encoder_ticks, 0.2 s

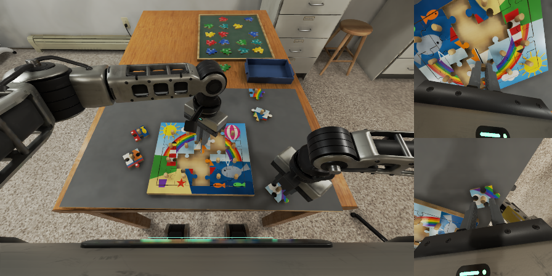R joints 59 64 -95 139 -124 79 -46, 248 -207 58, 0 0 -100, -82 -58 0, 26. L joints 72 12 -92 87 78 -91 -142, 390 14 72, -12 10 -99, 62 78 1, 10. Torso joints 375. Base. Head 0 57. Camera 110 0 514, 54 0 -84, 0 -100 0
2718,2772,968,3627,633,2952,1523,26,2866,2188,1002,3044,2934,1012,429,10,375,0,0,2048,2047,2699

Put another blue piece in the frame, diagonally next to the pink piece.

2710,2771,963,3620,622,2945,1521,26,2858,2187,996,3039,2926,1020,428,0,375,0,0,2048,2047,2698
